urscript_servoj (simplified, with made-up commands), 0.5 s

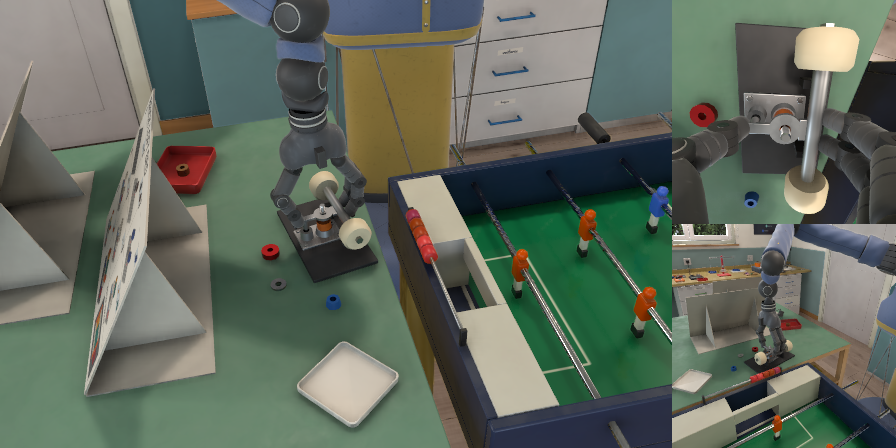R joints 111 35 -119 106 -68 12 47, 752 -175 825, -1 4 -100, -38 92 4, 70, tips 0 -46 176, 15 47 178, -15 47 178. Torso joints 566. Base. Camera 1699 -80 1576, -77 -6 -64, -2 100 -6
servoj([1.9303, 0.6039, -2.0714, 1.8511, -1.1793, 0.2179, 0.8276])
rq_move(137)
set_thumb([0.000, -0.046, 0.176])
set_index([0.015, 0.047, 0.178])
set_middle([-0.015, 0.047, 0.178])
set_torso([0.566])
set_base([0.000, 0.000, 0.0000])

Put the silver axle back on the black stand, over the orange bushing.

servoj([1.9153, 0.6045, -2.0733, 1.8483, -1.1708, 0.2063, 0.8252])
rq_move(162)
set_thumb([0.000, -0.016, 0.168])
set_index([0.015, 0.021, 0.173])
set_middle([-0.015, 0.021, 0.173])
set_base([0.000, 0.000, 0.0001])
